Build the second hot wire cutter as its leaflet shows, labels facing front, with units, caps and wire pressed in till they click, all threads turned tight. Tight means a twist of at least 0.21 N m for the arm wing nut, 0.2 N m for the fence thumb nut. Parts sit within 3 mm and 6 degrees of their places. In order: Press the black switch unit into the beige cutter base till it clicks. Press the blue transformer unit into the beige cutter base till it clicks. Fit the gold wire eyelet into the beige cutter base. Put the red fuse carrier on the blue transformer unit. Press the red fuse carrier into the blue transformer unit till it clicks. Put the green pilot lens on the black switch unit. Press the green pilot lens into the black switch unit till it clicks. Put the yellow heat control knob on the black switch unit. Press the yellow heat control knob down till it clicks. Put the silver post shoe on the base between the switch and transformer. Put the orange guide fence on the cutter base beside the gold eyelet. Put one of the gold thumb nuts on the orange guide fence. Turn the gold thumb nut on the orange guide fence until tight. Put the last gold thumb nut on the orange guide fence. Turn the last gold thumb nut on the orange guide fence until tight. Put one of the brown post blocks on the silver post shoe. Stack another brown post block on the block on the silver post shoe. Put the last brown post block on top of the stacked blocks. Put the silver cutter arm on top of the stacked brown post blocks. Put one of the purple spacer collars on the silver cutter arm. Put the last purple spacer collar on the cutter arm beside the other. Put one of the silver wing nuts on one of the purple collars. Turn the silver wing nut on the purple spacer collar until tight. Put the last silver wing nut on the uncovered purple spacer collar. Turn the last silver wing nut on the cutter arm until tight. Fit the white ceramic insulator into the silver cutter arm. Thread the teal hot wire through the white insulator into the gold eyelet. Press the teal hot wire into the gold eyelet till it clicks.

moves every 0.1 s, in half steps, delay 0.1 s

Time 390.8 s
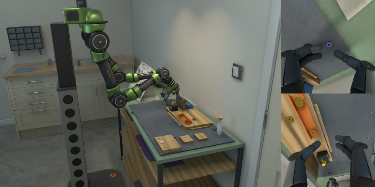C520 R551663640499600500400499492038t500472645i512527647m488527647e459633604 L549680731500600500548500588027t500522630i512479631m488478630e454624706

R475524463
L498498500
hold
hold
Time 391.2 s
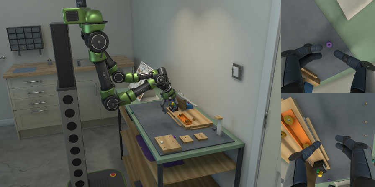C520 R545668632499600500400499497038t500472645i512527647m488527647e451635599 L549680731500600500548500588027t500522630i512479631m488478630e454624706

hold
R498498498 L498516502
L501536504
L501546506
